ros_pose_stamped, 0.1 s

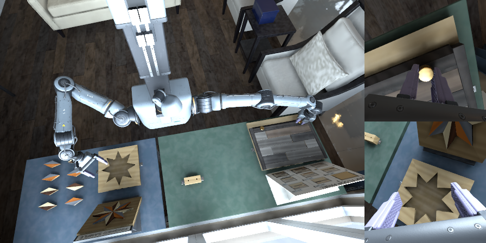R 293 -437 219, 35 45 -82, 56 -80 -20, 94. L 170 930 55, 2 6 -100, 53 84 6, 26. Base. Camera 582 48 1331, -41 4 -91, 17 98 -4
right_pose: {position: {x: 0.2930, y: -0.4369, z: 0.2187}, orientation: {x: -0.918, y: -0.259, z: -0.242, w: 0.179}}
right_gripper: {position: 0.0940}
left_pose: {position: {x: 0.1696, y: 0.9302, z: 0.0552}, orientation: {x: -0.278, y: -0.960, z: -0.032, w: 0.001}}
left_gripper: {position: 0.0264}
base: {forward: 0.0000, left: 0.0000, turn_left: 0.000}

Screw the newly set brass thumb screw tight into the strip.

right_pose: {position: {x: 0.2935, y: -0.4360, z: 0.2187}, orientation: {x: -0.918, y: -0.259, z: -0.242, w: 0.179}}
left_pose: {position: {x: 0.1699, y: 0.9316, z: 0.0553}, orientation: {x: -0.487, y: -0.872, z: -0.033, w: 0.012}}
left_gripper: {position: 0.0004}
